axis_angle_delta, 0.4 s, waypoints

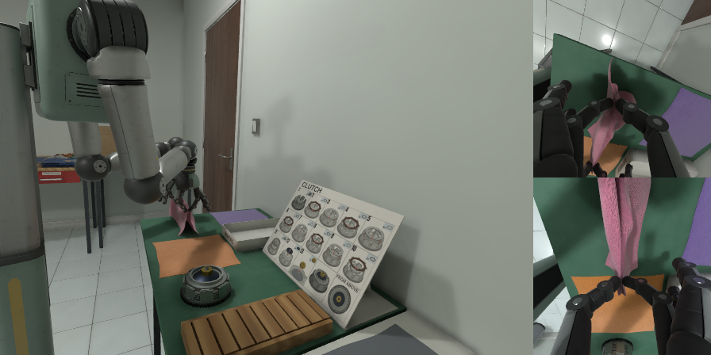R 396 78 108, 2 -1 -100, 97 -22 2, 0, tips 0 -10 144, 23 77 145, 0 7 145, -23 77 145. L 441 255 107, 4 -2 -100, 100 4 3, 1, tips 0 -1 143, 23 -78 145, 0 -20 145, -23 -77 145. Base. Camera -93 -880 458, 68 71 -19, 73 -68 7

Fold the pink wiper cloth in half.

right position: 0.9 -0.4 2.5; rotation: -0.26 -0.24 0.94 4.1; gripper: 0.0; thumb: 0.0 0.6 -0.2; index: 0.0 0.1 0.0; middle: 0.0 -0.8 -0.3
left position: 0.0 -0.1 2.5; rotation: -0.11 -0.25 0.96 3.9; gripper: 0.0; thumb: 0.0 -0.5 -0.3; index: 0.0 0.0 0.0; middle: 0.0 0.8 -0.2; ring: 0.0 -0.1 0.0
base: 0.0 0.0 0.0
